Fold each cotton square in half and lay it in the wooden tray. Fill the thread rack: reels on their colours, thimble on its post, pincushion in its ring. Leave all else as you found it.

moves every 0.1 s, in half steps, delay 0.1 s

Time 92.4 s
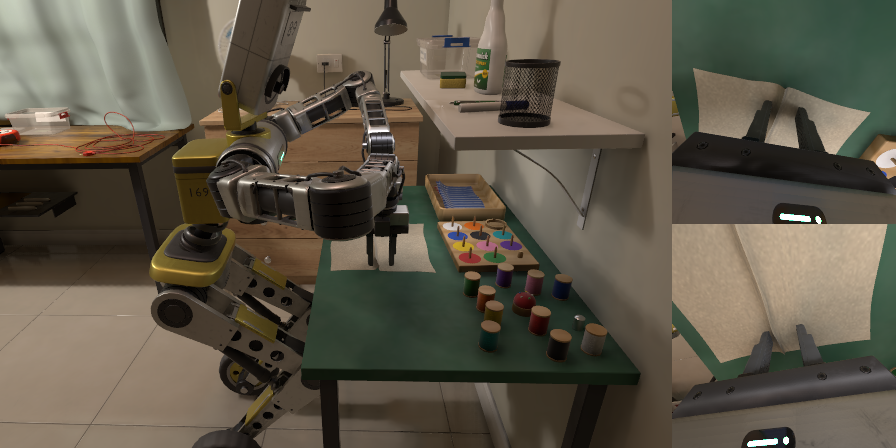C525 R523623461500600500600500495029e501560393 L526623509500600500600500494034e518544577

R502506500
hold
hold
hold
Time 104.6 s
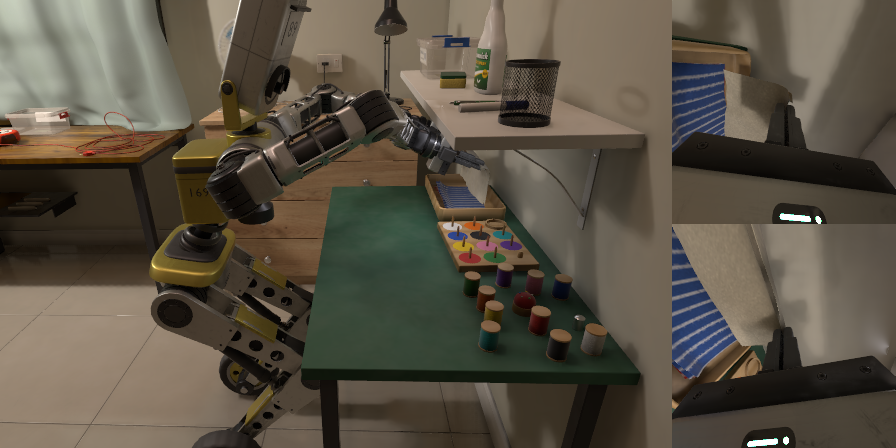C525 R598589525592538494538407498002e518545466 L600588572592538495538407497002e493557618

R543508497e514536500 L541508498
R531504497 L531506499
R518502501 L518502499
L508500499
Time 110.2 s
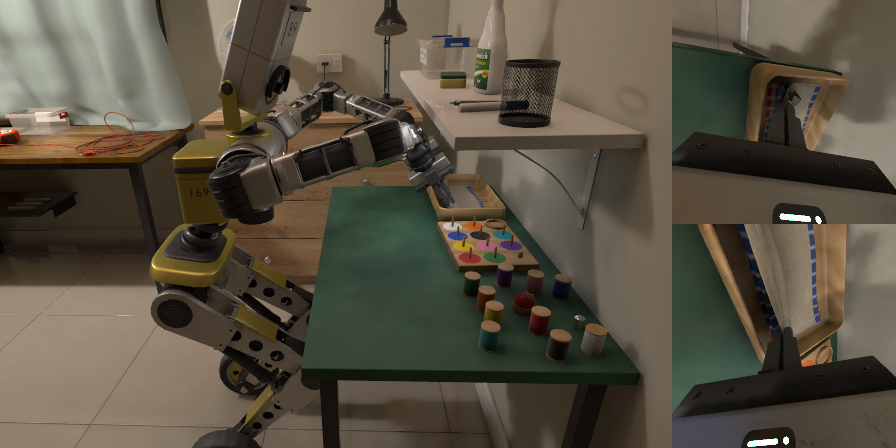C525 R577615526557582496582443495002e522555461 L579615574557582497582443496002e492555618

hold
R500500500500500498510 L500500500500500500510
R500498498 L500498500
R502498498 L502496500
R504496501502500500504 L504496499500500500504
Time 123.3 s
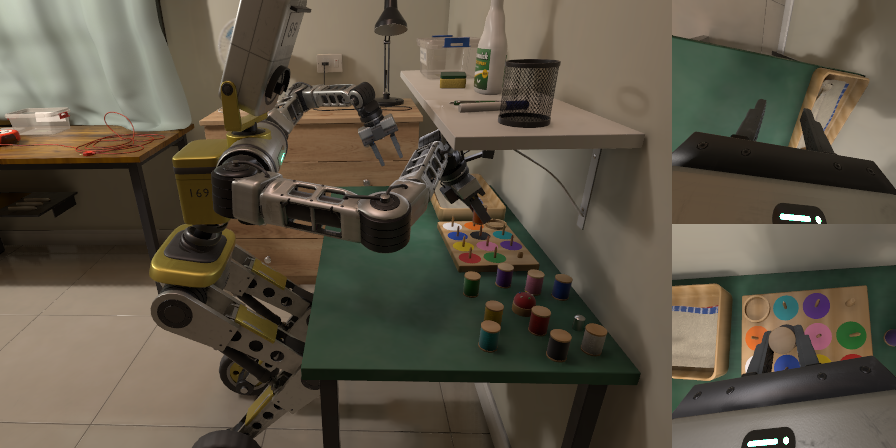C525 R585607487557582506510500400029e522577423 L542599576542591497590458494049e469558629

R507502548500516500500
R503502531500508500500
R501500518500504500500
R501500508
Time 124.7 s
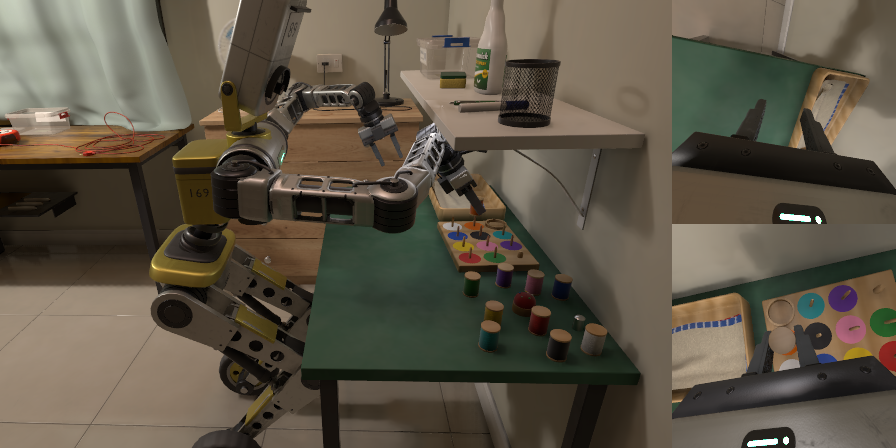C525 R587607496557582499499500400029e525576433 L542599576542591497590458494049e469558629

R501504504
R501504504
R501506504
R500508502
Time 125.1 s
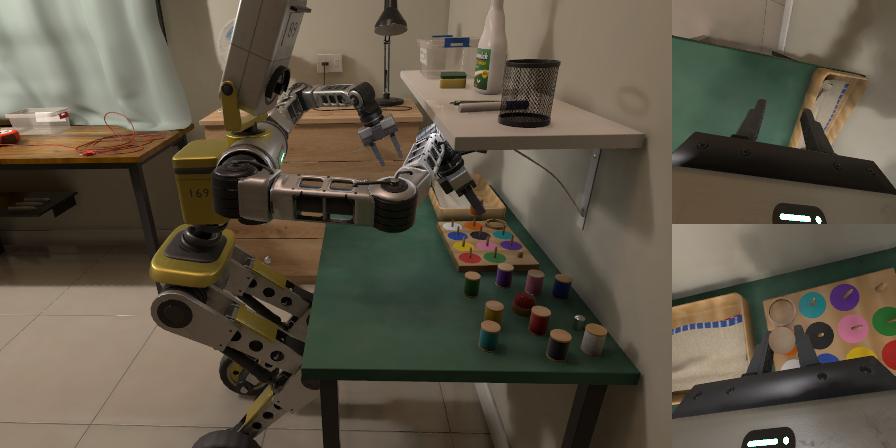C525 R587608497557582499498500400029e525577434 L542599576542591497590458494049e469558629

R500510500
R500510498
R500512498
R500512500
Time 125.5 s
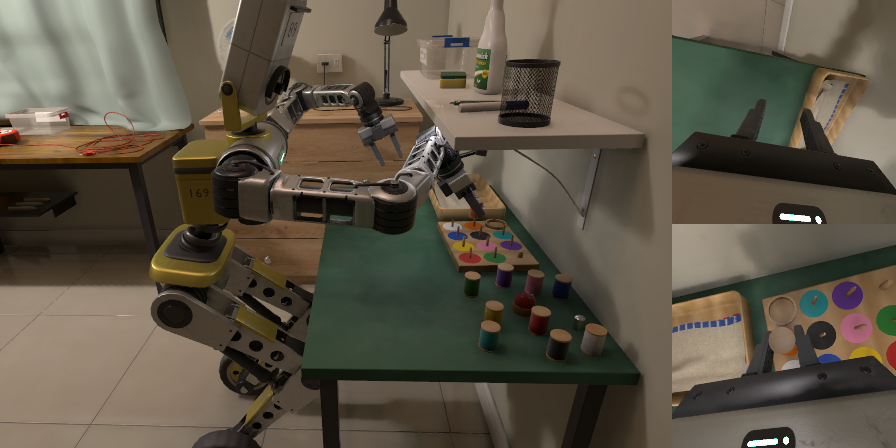C525 R587610497557582499498500400029e525578434 L542599576542591497590458494049e469558629

R500510500
R500510500
R500510500
R500510502
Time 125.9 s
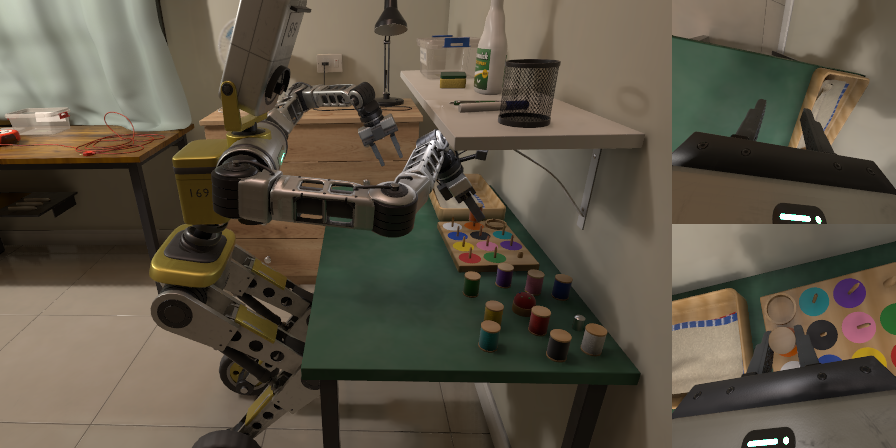C525 R587613497557582499498500400029e524579434 L542599576542591497590458494049e469558629

R500510500
R500510500
R500510500e500498500
R500508500
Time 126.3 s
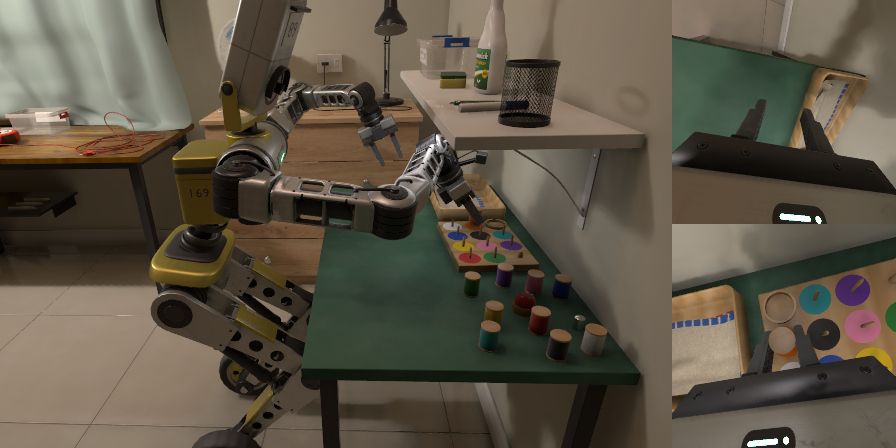C525 R587615497557582499498500400029e524580434 L542599576542591497590458494049e469558629

R500506500
hold
hold
R500500500500500500510
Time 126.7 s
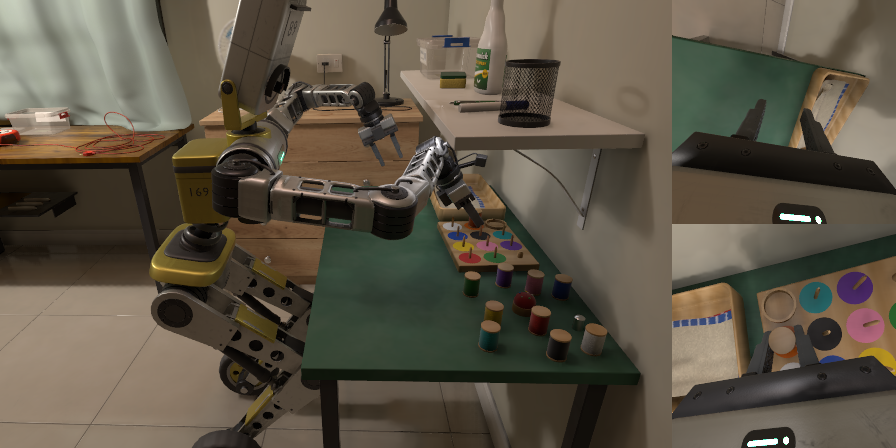C525 R587616497557582499498500400029e524580433 L542599576542591497590458494049e469557629

R500500500500498500500
hold
hold
R500498500
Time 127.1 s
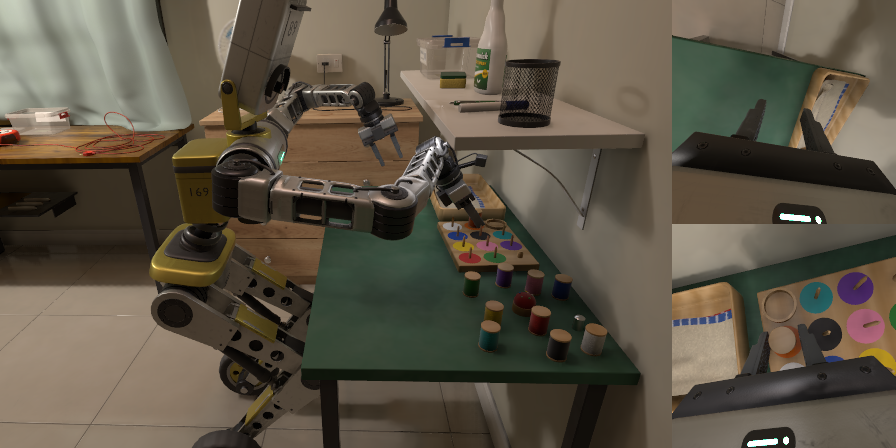C525 R587616497557582499499500400039e524580433 L542599576542591497590458494049e469557629

R498494500
R492484501
R484472500
R482466499
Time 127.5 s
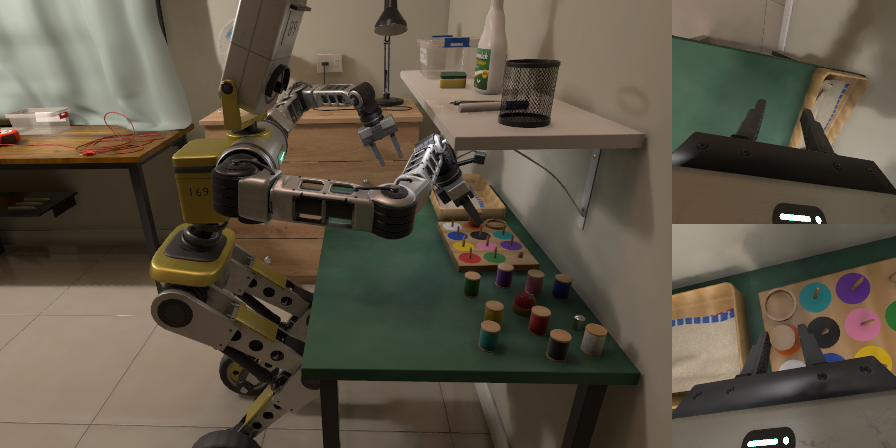C525 R585613497557582499499500400039e524579433 L542599576542591497590458494049e469557629

R482466499
R484472500
R488478500
R494488501
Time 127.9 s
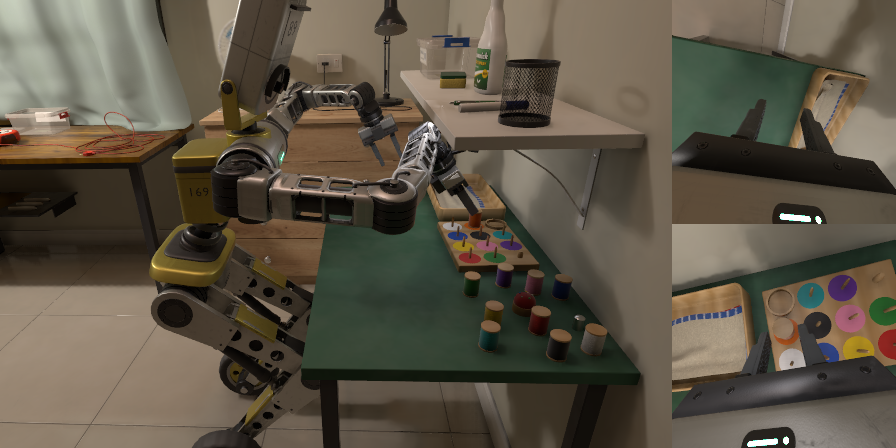C525 R581606497558582499499500400039e524576432 L542599576542591497590458494049e469557629

hold
hold
R502500486
R503500470500502500503
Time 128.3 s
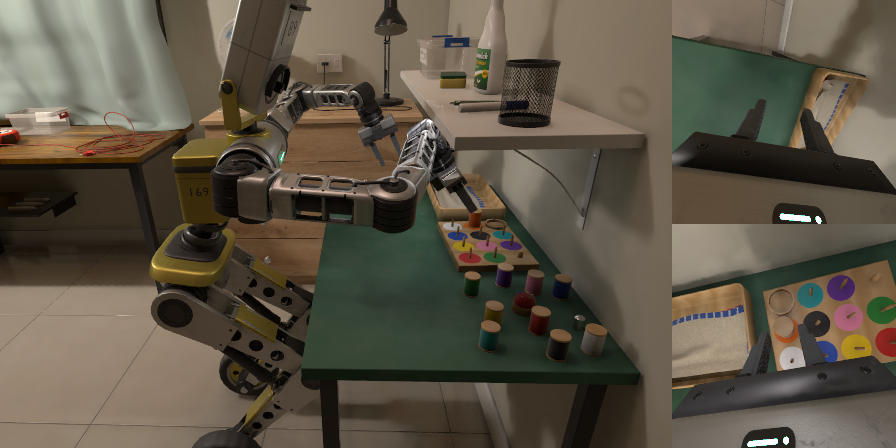C525 R581606496558582499499500400039e524576431 L542599576542591497590458494049e469557629

R502502448 L500500500
R501504429e483502441
R503504417e475498427
R505502414
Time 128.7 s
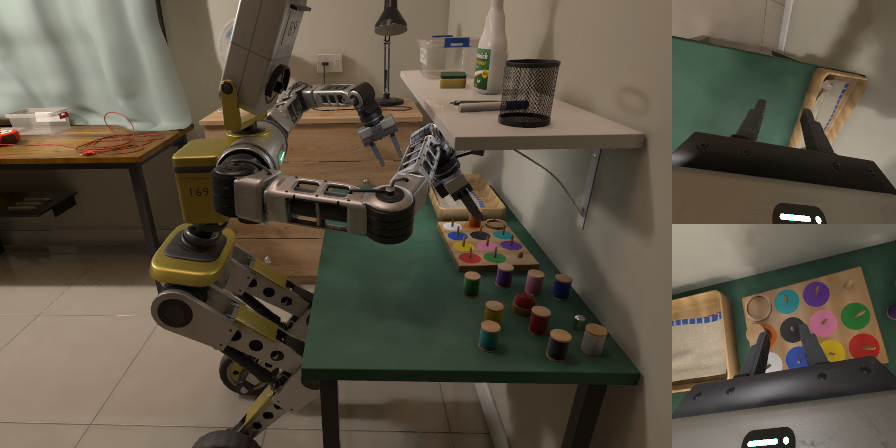C525 R582606482558582499498500400042e520576419 L542599576542591497590458494049e469557629

R506504412500498502500
R506504412
R508502410
R510502412
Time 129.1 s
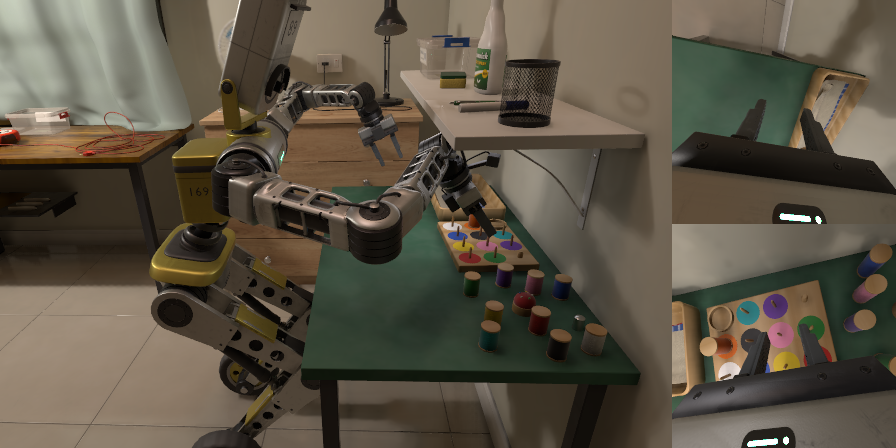C525 R583607460557582499499500400042e512577404 L542599576542591497590458494049e469557629

R510502412500498500500
R508502412
R508502412e457494453
R510502412500498500500
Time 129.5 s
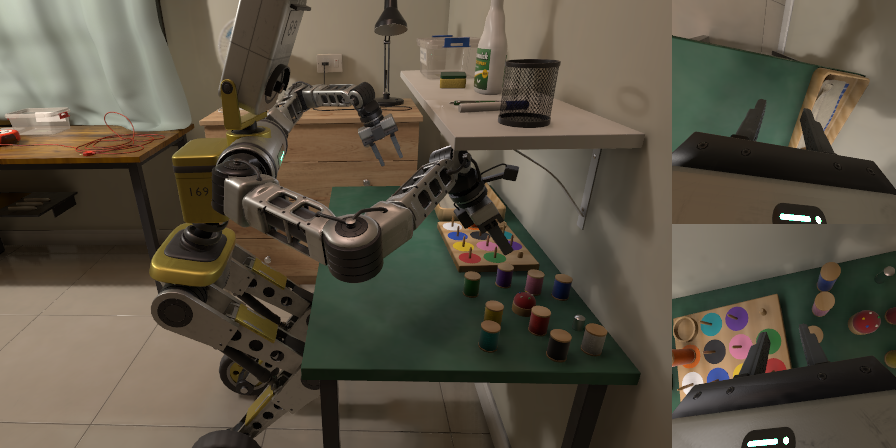C525 R585607443557582500500500400042e503578394 L542599576542591497590458494049e469557629

R510502412
R510504412
R514504413498498500500
R519502414
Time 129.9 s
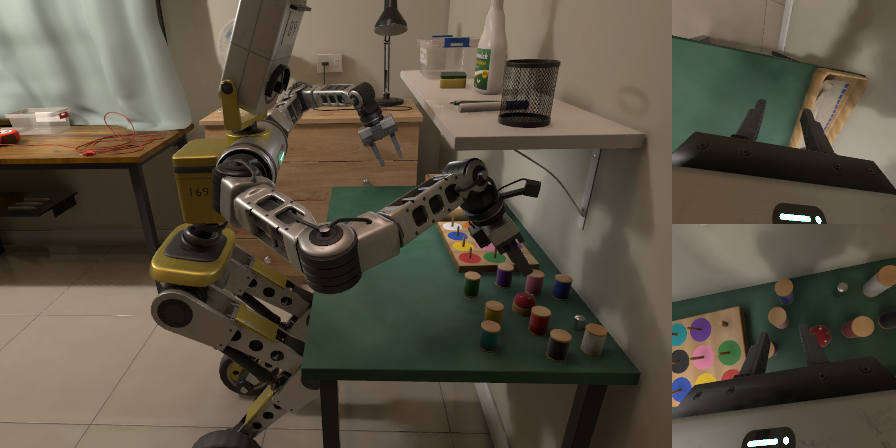C525 R588608421557582501502500400042e495578387 L542599576542591497590458494049e469557629

R523502415
R527504415
R527506415500500500500
R529504417500498500500
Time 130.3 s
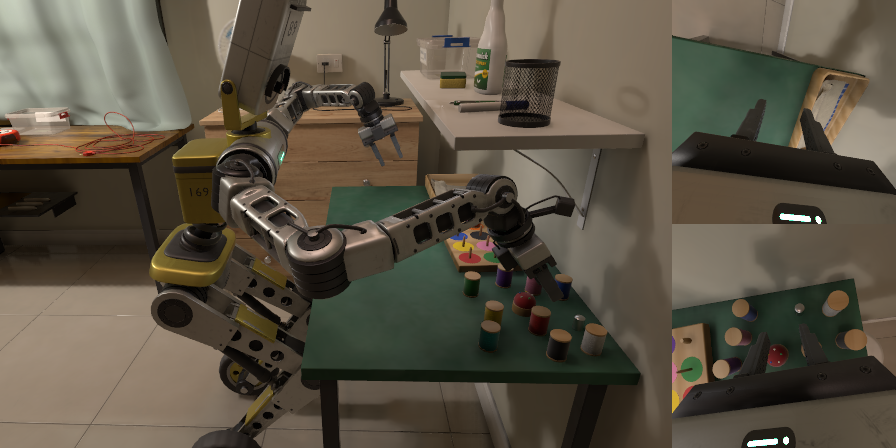C525 R593609403557582501502500400042e493578385 L542599576542591497590458494049e469557629

R528506421e509494505
R527508429
R522516447
R521524467
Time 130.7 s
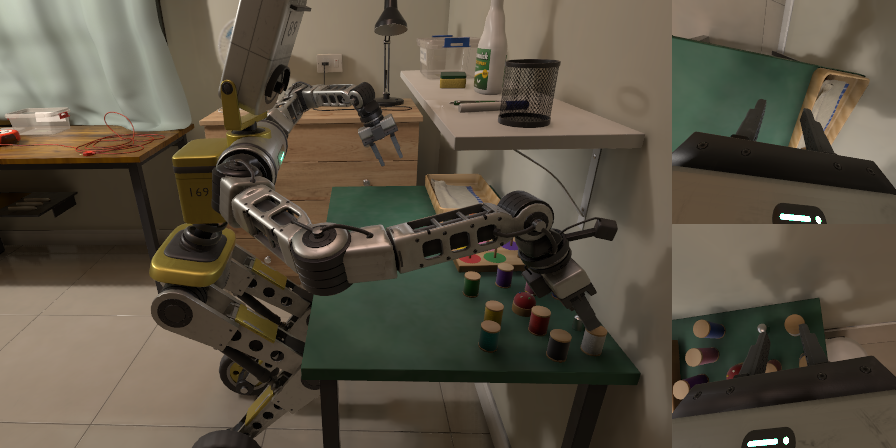C525 R599612389557582502503500400042e496577387 L542599576542591497590458494049e469558629

R519532485
R515534496
R510530502
R508524501
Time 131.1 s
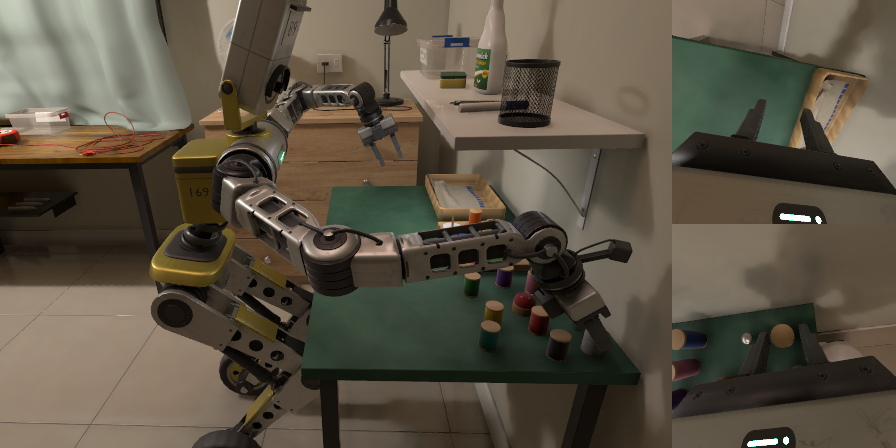C525 R602618388557582501503500400042e498580390 L542599576542591497590458494049e469558629

R504518501
R502512500
hold
hold
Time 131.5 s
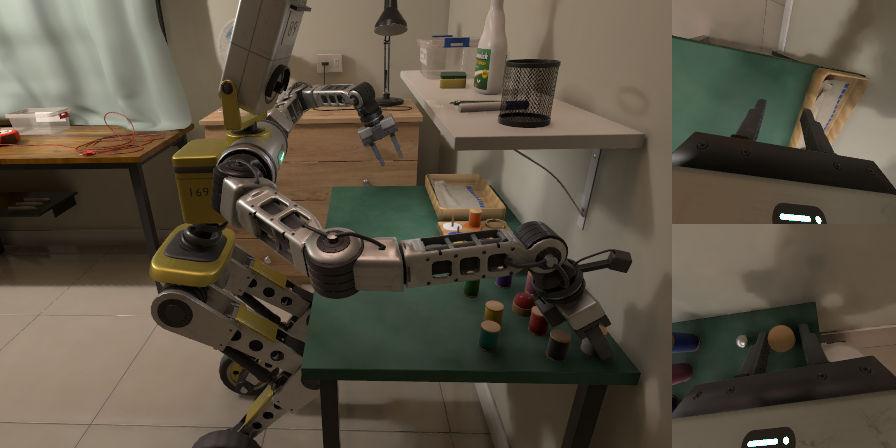C525 R602621388557582501503500400042e499581390 L542599576542591497590458494049e469557629

hold
R500500498500500500460
R500500498500500500460
R500500500500500500471
hold
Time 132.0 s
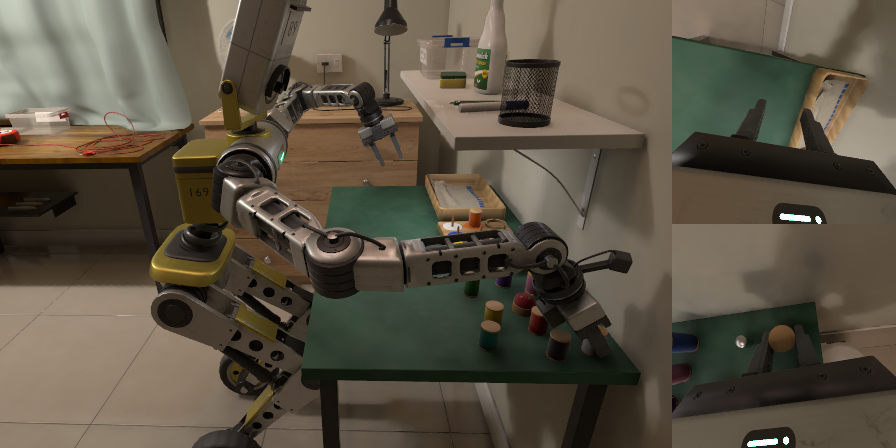C525 R602621388557582501503500400029e499581390 L542599576542591497590458494049e469557629

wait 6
R500494500500498500500
R500486500
R500474500502500498500
R500464502
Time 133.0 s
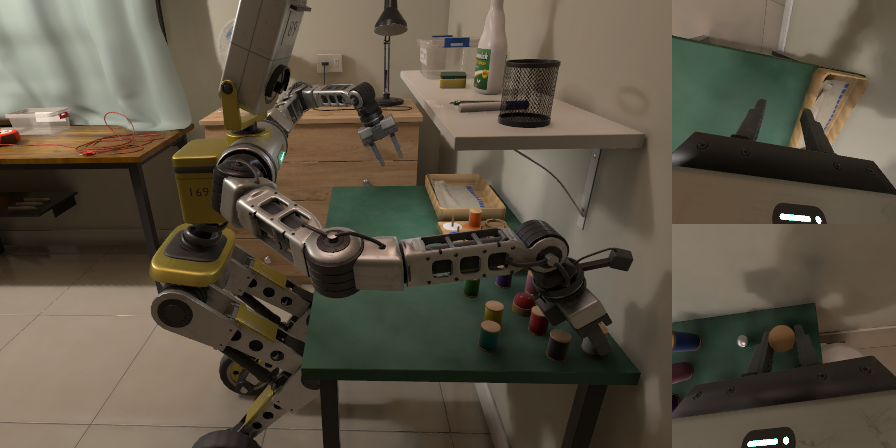C525 R602618388557582502504500400029e499580390 L542599576542591497590458494049e469557629

R497460508500500500500
R491462517
R483468532500502500500
R477476545
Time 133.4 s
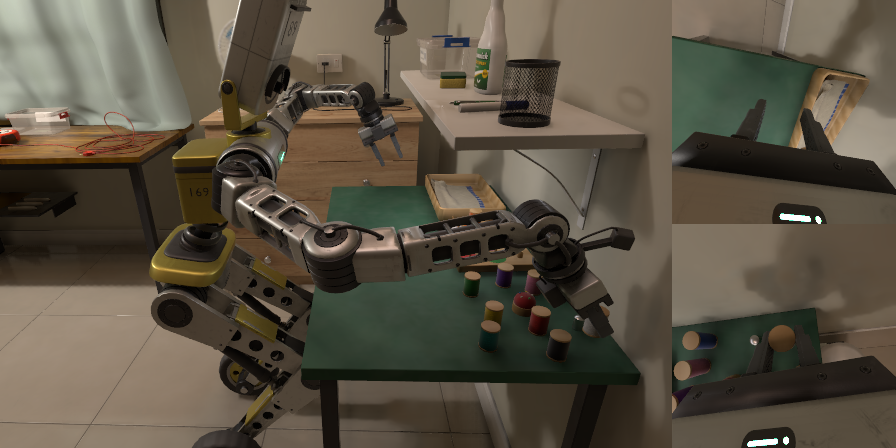C525 R601610390557582502503500400029e498578389 L542599576542591497590458494049e469557629

R473486557500502500500e482492485
R470494564e486494488
R467498566e487498490
R467500568e493502495
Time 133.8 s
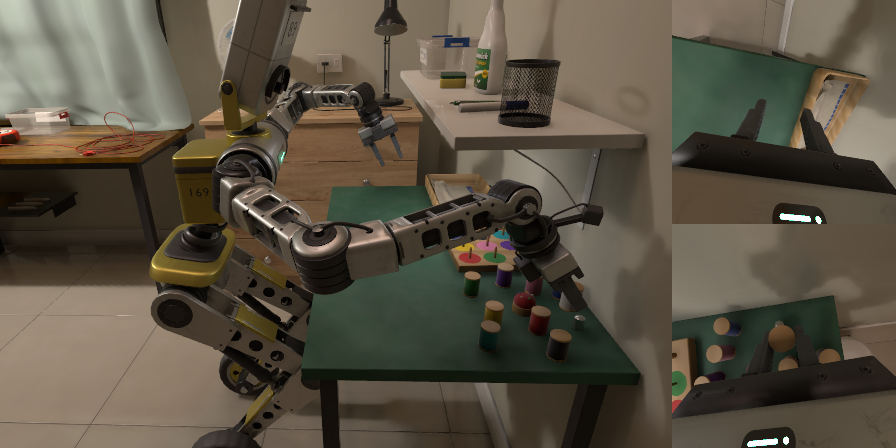C525 R595607403558582501502500400029e494577386 L542599576542591497590458494049e469558629

R469500568e496502497
R469498568500502500500e500500500
R469498566e504500503
R469498568e507500505
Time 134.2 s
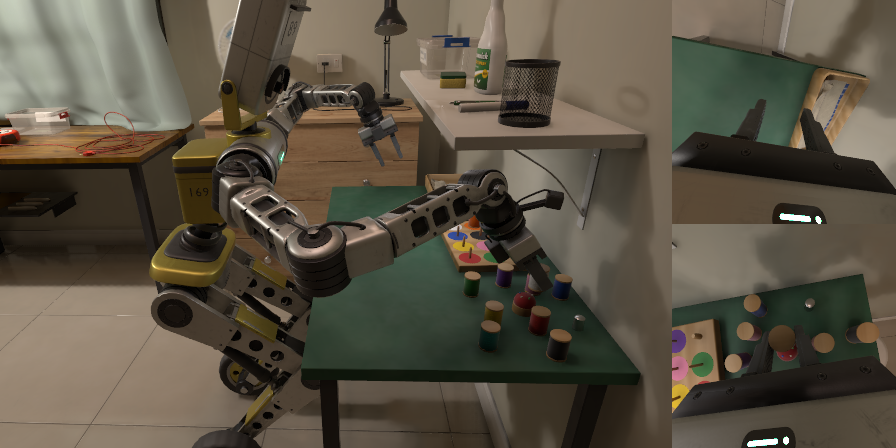C525 R588607418558582500501500400029e493577386 L542599576542591497590458494049e469557629

R471500568e511500508
R471500566e515498510
R473498569
R477500571
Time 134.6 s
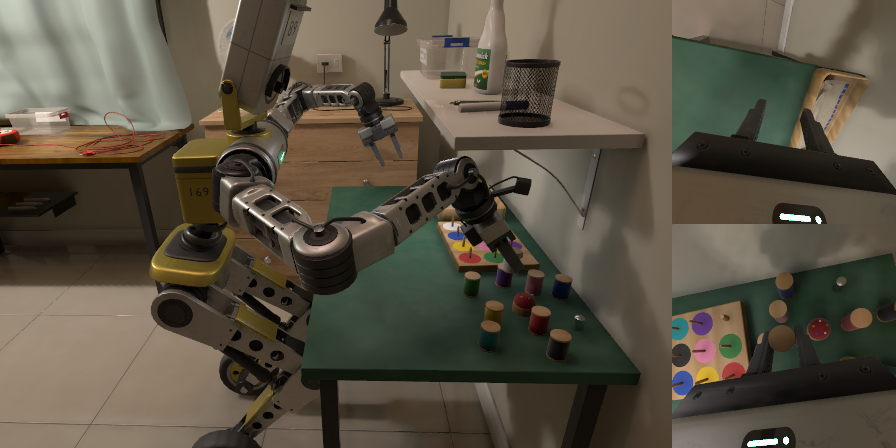C525 R581607435558582500501500400029e496577388 L542599576542591497590458494049e469558629

R483500572500502502500
R487500571
R489500573
R489500573
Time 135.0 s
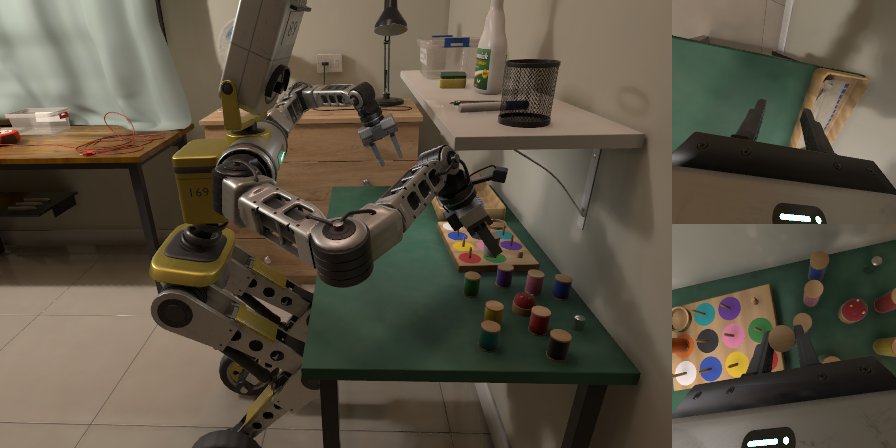C525 R577607451557582499500500400029e504578395 L542599576542591497590458494049e469558629

R489500573
R491498573502500498500e536496544
R491500573e534492544
R489500573500502500500
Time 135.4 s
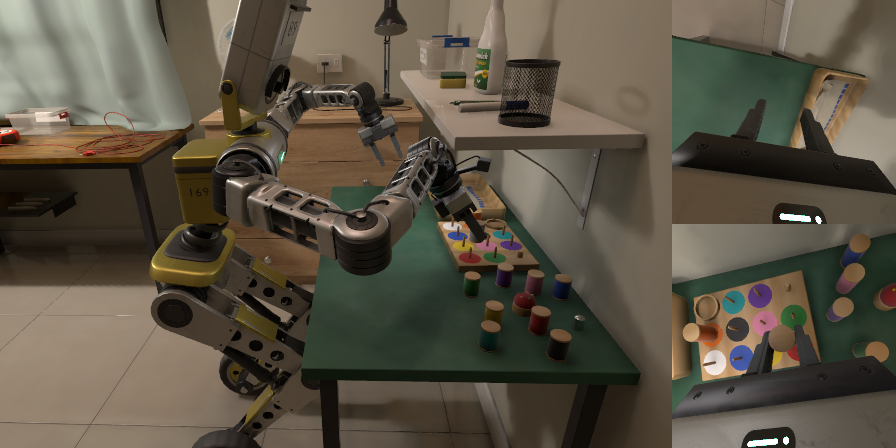C525 R575607467558582500499501400029e512577404 L542599576542591497590458494049e469558629

R489500571
R492500567
R492502562
R495500556
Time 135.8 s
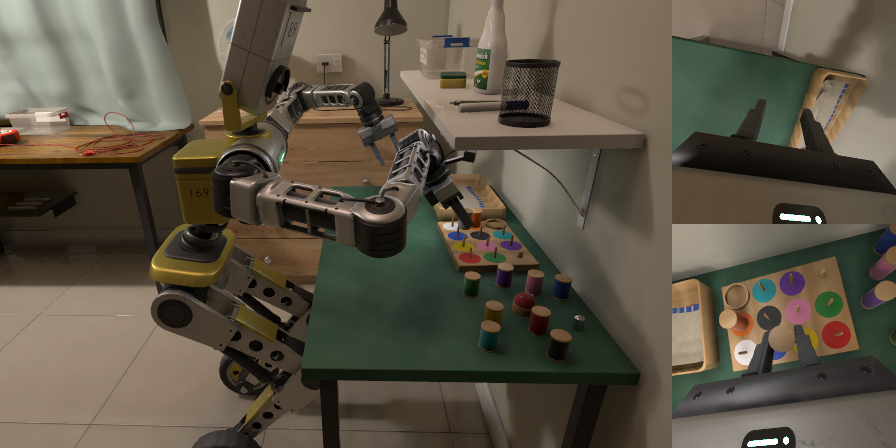C525 R574607481557582499498500400029e519577416 L542599576542591497590458494049e469558629

R498500554
R499502548
R499502544
R500500538
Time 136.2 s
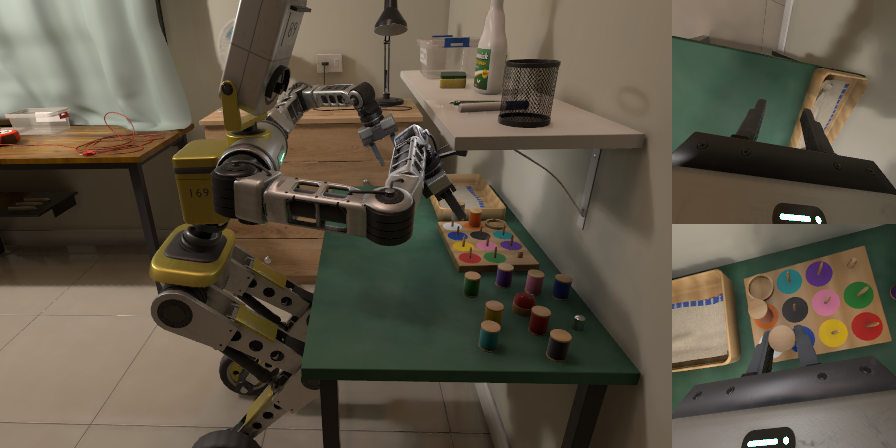C525 R573607492557582499498500400029e523577426 L542599576542591497590458494049e469558629

R500500528
R499500518
hold
R500500502
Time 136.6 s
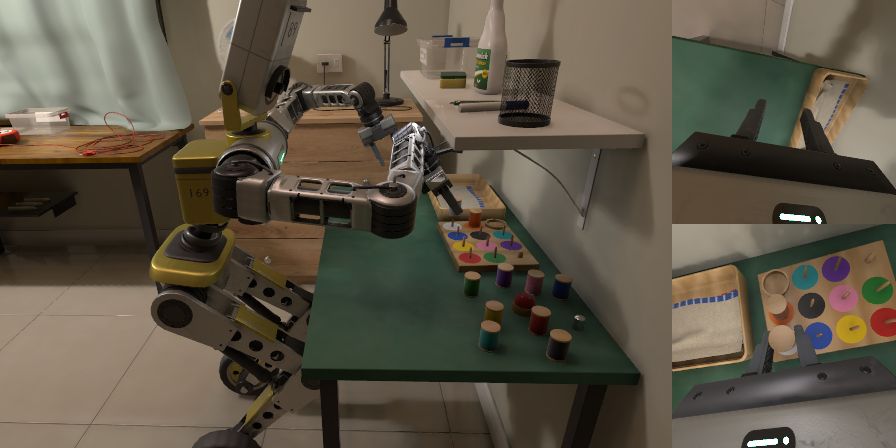C525 R573607497557582499499500400029e524577430 L542599576542591497590458494049e469558629

hold
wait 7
R498502500
R498504500500502500500
R498504498
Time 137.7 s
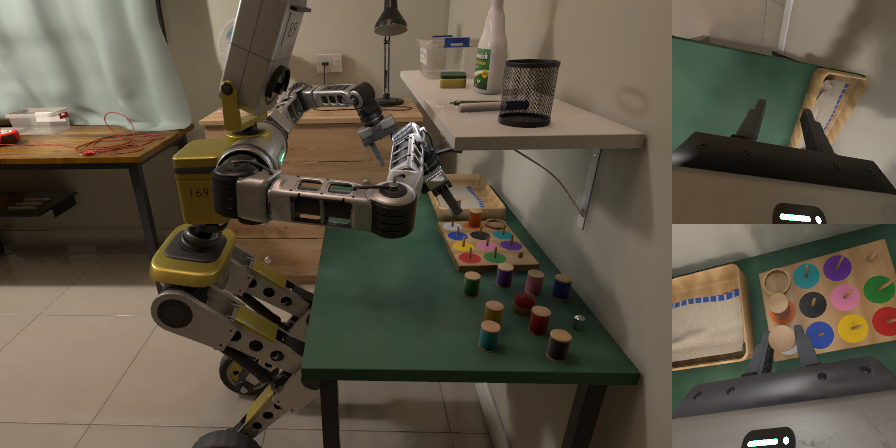C525 R573608497558582499498500400029e524577429 L542599576542591497590458494049e469558629

R498506500
R500510500
R500510500
R500510500e500498500
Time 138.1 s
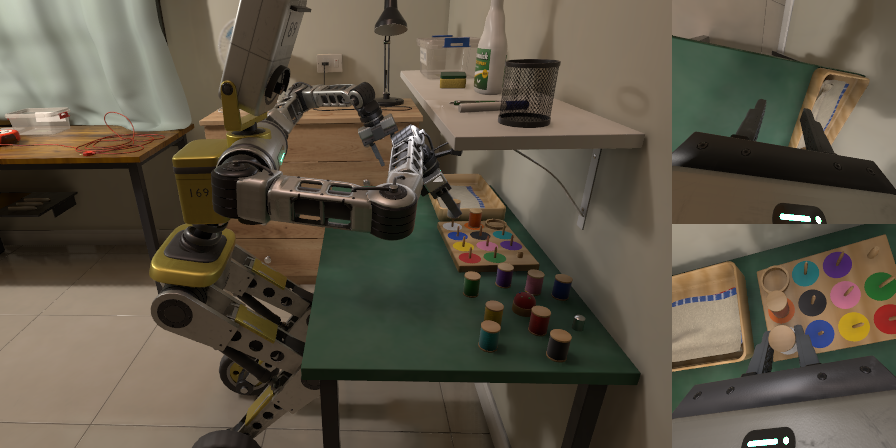C525 R573609497557582499498500400029e524578429 L542599576542591497590458494049e469558629

R500510500
R500510500
R500510500
R500510500
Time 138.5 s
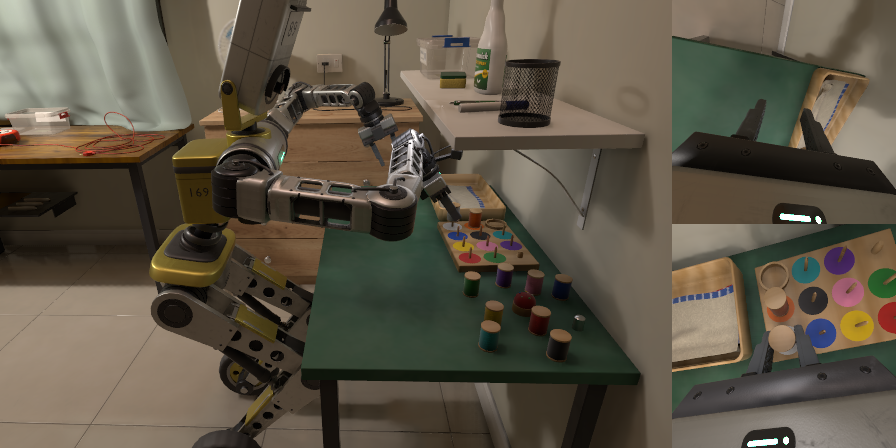C525 R573612497557582499498500400029e523578429 L542599576542591497590458494049e469558629

R500510500
R500510500
R500510500
R500510500
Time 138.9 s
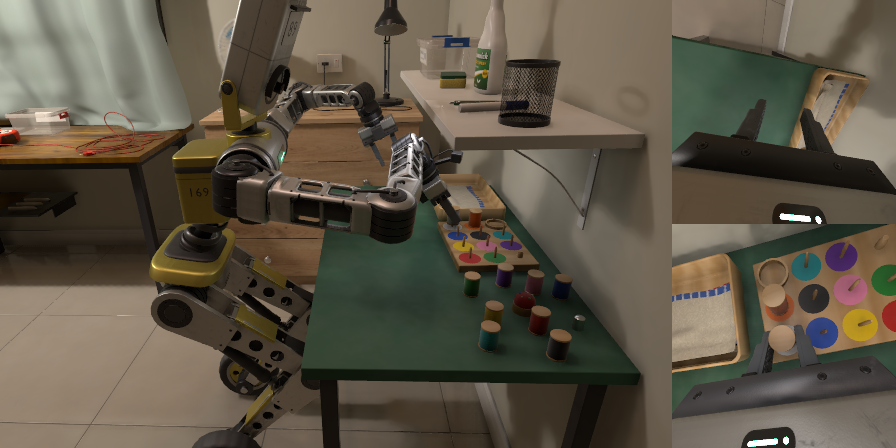C525 R573614497557582499498500400029e523580429 L542599576542591497590458494049e469558629

R500510500
R500508500
R500506500
hold
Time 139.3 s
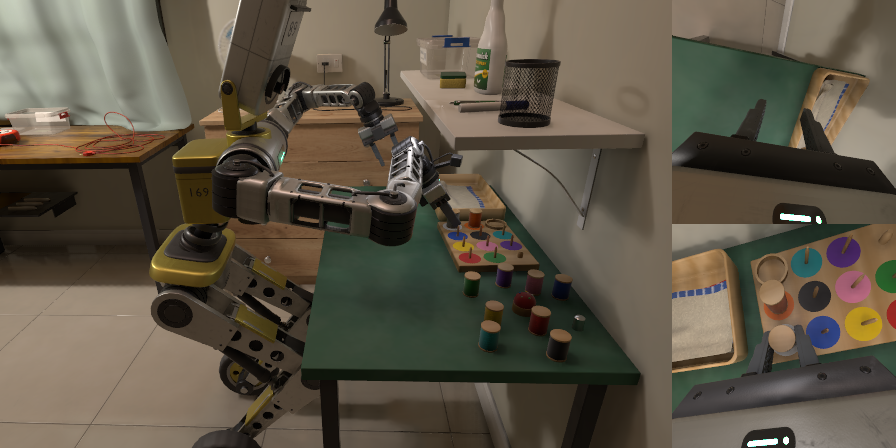C525 R573616497557582499498500400029e523581429 L542599576542591497590458494049e469558629

hold
R500502500500498500510
hold
hold
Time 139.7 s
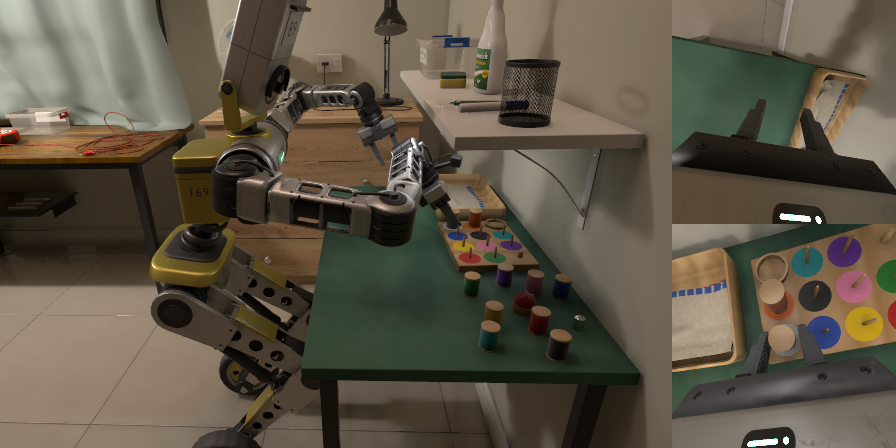C525 R573616497558582499499500400039e523581429 L542599576542591497590458494049e469558629

hold
R500498500
R496494499
R490482500
R486472500
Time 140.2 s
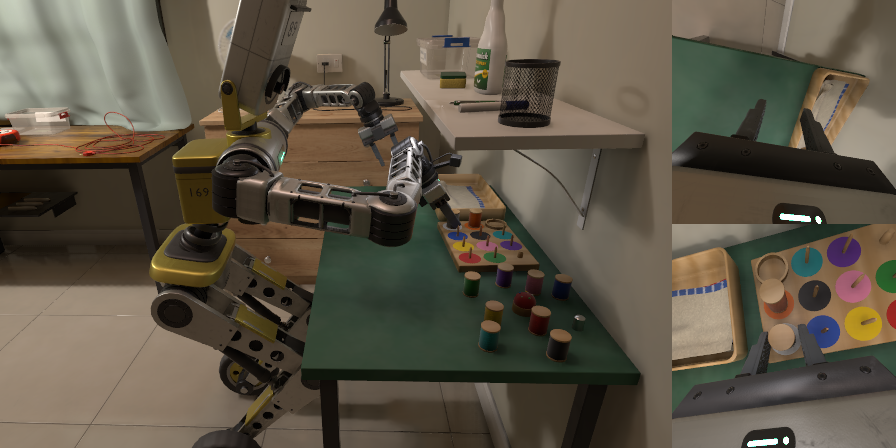C525 R571613497558582499499500400039e523580428 L542599576542591497590458494049e469558629

R484468501
R482468499
R484472500
R488478500
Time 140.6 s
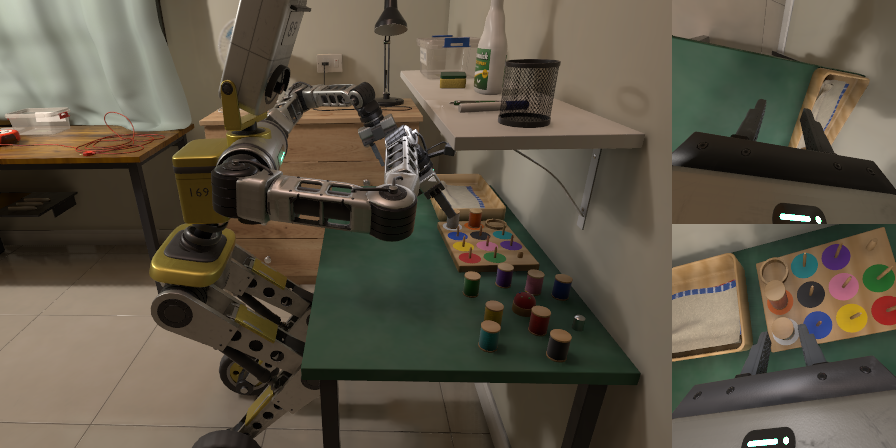C525 R568607497558582499499500400039e523577428 L542599576542591497590458494049e469558629

hold
R498496502
R500500500
hold
R500500498
R500500488
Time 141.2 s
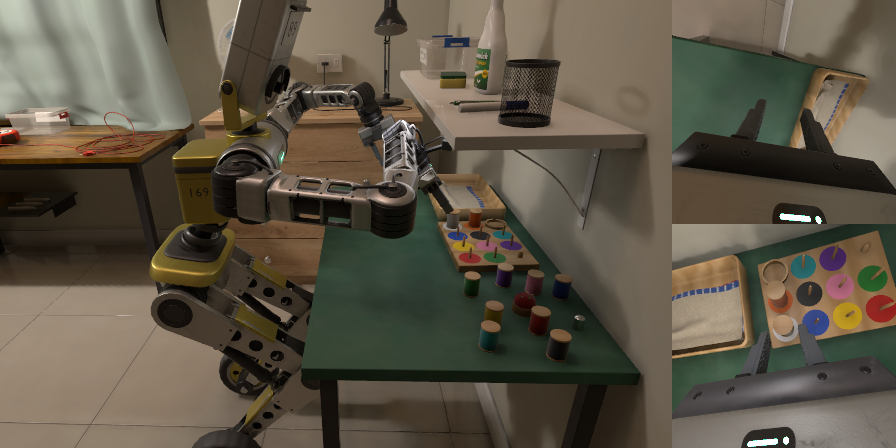C525 R567606497558582499499500400039e523577428 L542599576542591497590458494049e469558629

R498500473500500502500
R495500453e487496455
R492502434500498500503e477500438
R490504422e469504426
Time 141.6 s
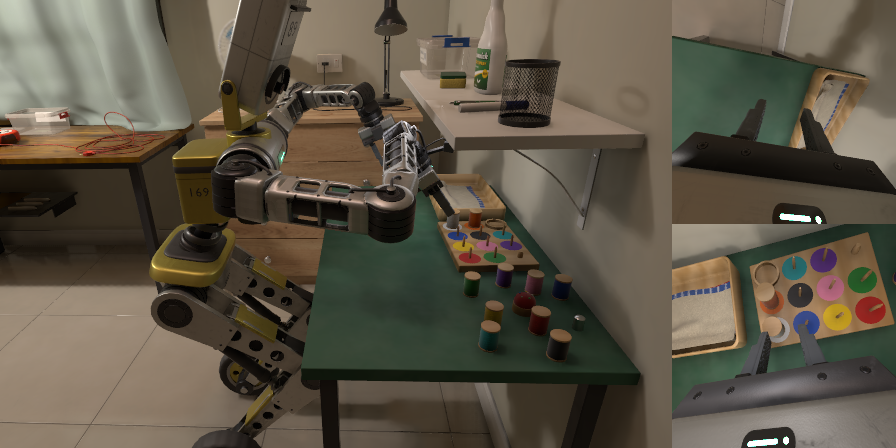C525 R566606488557582500499500400042e520577419 L542599576542591497590458494049e469557629

R491504416500498500500e462502421
R491502416
R493500414500498500500
R493502414500496502500
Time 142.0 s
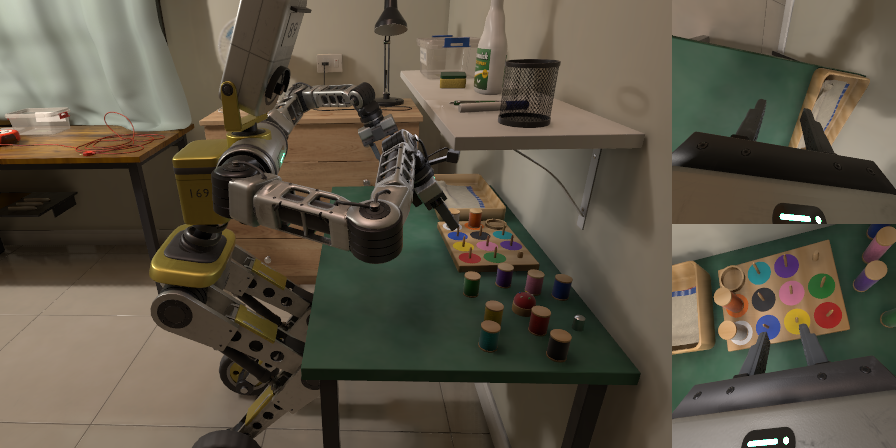C525 R564606471557582501501500400042e510577402 L542599576542591497590458494049e469558629

R493504416500496502500
R495504416498496500500
R495502414
R495502414500498500500e429490446
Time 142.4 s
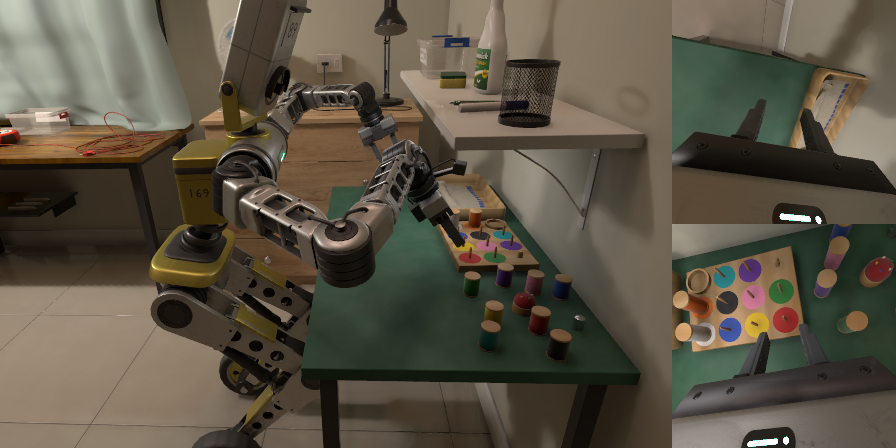C525 R563607453557582502504500400042e497578388 L542599576542591497590458494049e469558629

R495502416500496500500
R495502414500496500500
R493504414500496500500
R495502414
